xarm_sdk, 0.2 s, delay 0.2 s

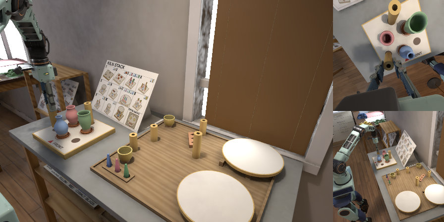R 443 503 148, 0 -1 -100, -17 -99 1, 31. Base. Camera 55 -403 539, 73 52 -44, 59 -81 2
arm.set_servo_cartesian([443.0, 502.6, 147.7, 179.5, 0.1, -9.5])
arm.set_gripper_position(191)
base.move(0.0, 0.0, 0.0)

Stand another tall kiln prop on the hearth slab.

arm.set_servo_cartesian([443.3, 501.5, 144.4, 179.6, 0.1, -9.5])
arm.set_gripper_position(125)
base.move(-0.1, 0.1, 0.0)
